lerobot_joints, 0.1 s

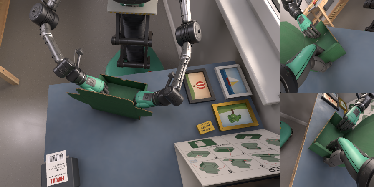R joints 68 37 -59 83 87 -75 -46, 546 -115 852, -1 -9 -100, 14 99 -9, 22, tips 15 33 123, 21 69 125, 4 69 125, -12 71 121, -28 65 109. L joints 65 16 -36 53 79 -93 -81, 587 101 841, 0 -7 -100, 19 98 -7, 4, tips 18 -37 123, 20 -56 124, 5 -56 123, -12 -56 121, -27 -57 109. Torso joints 225. Base. Camera 881 112 1626, -40 -3 -92, -8 100 0
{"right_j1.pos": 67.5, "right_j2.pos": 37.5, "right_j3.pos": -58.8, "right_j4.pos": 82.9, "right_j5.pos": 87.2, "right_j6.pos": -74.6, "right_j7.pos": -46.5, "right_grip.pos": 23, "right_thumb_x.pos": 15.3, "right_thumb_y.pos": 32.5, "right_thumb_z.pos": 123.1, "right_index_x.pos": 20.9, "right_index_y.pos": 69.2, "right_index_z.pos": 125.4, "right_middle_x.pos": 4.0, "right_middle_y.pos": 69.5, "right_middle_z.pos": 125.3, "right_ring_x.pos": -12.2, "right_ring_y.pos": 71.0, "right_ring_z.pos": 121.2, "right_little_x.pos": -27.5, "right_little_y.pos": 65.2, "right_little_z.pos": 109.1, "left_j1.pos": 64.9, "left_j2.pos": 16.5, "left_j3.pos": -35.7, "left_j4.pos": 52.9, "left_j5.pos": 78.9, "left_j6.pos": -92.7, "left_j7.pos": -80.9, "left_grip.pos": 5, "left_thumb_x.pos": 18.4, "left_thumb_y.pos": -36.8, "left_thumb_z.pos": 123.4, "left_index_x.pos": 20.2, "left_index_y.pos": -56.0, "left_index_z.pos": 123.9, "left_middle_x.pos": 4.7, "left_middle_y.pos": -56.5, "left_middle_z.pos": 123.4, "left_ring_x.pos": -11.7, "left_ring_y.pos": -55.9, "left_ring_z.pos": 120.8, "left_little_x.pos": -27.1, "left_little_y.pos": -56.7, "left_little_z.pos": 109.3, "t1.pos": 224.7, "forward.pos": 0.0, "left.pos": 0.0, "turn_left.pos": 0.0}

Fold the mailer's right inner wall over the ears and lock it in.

{"right_j1.pos": 67.6, "right_j2.pos": 37.5, "right_j3.pos": -58.8, "right_j4.pos": 82.7, "right_j5.pos": 87.2, "right_j6.pos": -74.7, "right_j7.pos": -46.6, "right_grip.pos": 7, "right_thumb_x.pos": 17.2, "right_thumb_y.pos": 46.0, "right_thumb_z.pos": 119.0, "right_index_x.pos": 20.3, "right_index_y.pos": 55.8, "right_index_z.pos": 122.4, "right_middle_x.pos": 4.2, "right_middle_y.pos": 63.4, "right_middle_z.pos": 123.5, "right_ring_x.pos": -12.2, "right_ring_y.pos": 69.5, "right_ring_z.pos": 121.1, "right_little_x.pos": -27.5, "right_little_y.pos": 65.1, "right_little_z.pos": 109.1, "left_j1.pos": 64.8, "left_j2.pos": 16.3, "left_j3.pos": -35.8, "left_j4.pos": 52.4, "left_j5.pos": 78.7, "left_j6.pos": -92.5, "left_j7.pos": -81.1, "left_grip.pos": 0, "left_thumb_x.pos": 19.1, "left_thumb_y.pos": -52.8, "left_thumb_z.pos": 117.6, "left_index_x.pos": 20.6, "left_index_y.pos": -48.8, "left_index_z.pos": 121.3, "left_middle_x.pos": 4.4, "left_middle_y.pos": -54.1, "left_middle_z.pos": 122.3, "left_ring_x.pos": -12.0, "left_ring_y.pos": -53.3, "left_ring_z.pos": 119.8, "left_little_x.pos": -27.9, "left_little_y.pos": -57.4, "left_little_z.pos": 109.0, "t1.pos": 224.5, "forward.pos": 0.0, "left.pos": 0.1, "turn_left.pos": 0.0}
